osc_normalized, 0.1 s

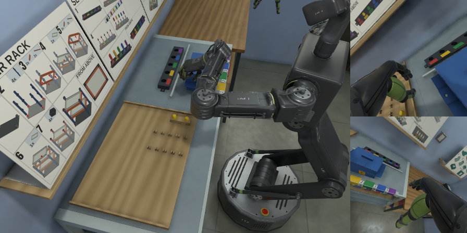R 314 -373 1167, 0 0 -100, 100 0 0, 96, tips 15 -12 123, 21 106 124, 4 106 125, -13 107 122, -28 104 102. L 506 99 987, 14 3 -99, -95 -28 -14, 31, tips 15 -24 124, 24 -69 126, 7 -70 125, -10 -41 66, -21 -40 59. Base. Camera 112 956 1778, 32 -58 -75, -88 -48 0

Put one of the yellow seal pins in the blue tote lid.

[0.000, 0.000, 0.000, 0.000, 0.000, 0.000, -1.00, 0.000, 0.000, 0.000, 0.000, 0.000, 0.000, 0.000, 0.000, 0.000, 0.000, 0.000, 0.000, 0.000, 0.000, 0.000, -0.009, 0.147, -0.015, -0.013, 0.028, 0.000, 0.36, 0.000, 0.000, 0.000, 0.000, 0.000, 0.000, 0.000, 0.000, 0.000, 0.000, 0.000, 0.000, 0.000, 0.000, 0.000, 0.000, 0.000, 0.000]
